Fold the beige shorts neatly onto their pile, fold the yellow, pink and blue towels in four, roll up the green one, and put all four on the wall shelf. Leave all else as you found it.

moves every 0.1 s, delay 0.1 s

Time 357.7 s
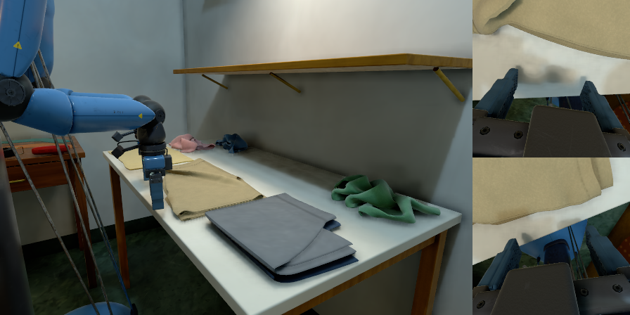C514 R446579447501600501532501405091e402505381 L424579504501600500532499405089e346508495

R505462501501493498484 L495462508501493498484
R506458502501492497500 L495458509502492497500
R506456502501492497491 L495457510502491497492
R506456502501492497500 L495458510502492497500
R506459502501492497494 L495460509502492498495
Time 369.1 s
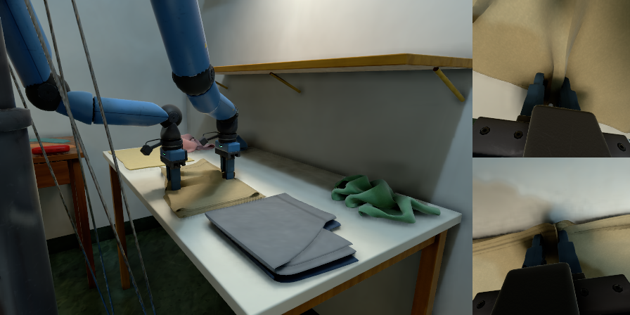C514 R492586516500600500553500415021e474497444 L450586488501600501553500415021e382507451

R500504499500500500490 L499505499499500501490
R500504499500500500490 L499504499499500500490
hold
R499504499
R499504499500500501494 L498504499500500501493
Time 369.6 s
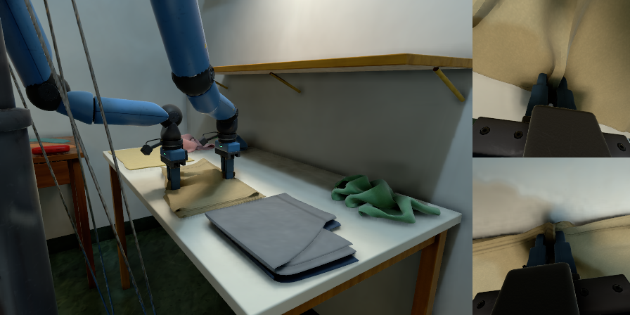C514 R492586516500600500553500415014e474497444 L450586488501600500553500415014e382507451

R500503499 L498504499500500501493
hold
R500504499499500500500
hold
hold
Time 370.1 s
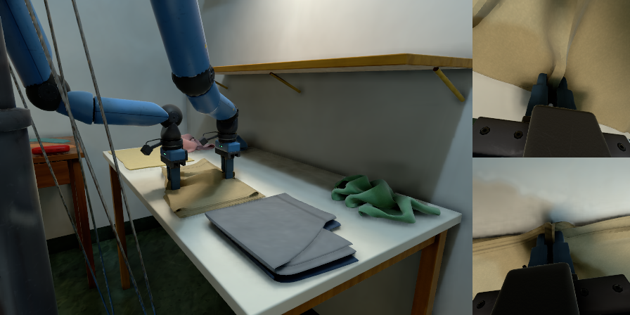C514 R492586516500600501553501416011e474497444 L450586488500600501553501415014e382507451

hold
L498503499
R500504499500500500495
L498504499
hold
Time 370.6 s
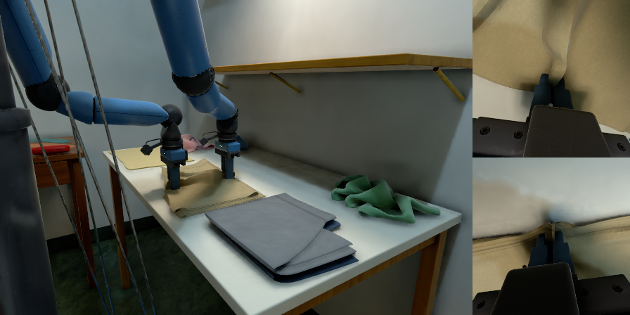C514 R492586516500600501553500416011e474497444 L450586488501600501553500415008e382507451

hold
R500503499499500500495
R500504499499500500495
hold
hold
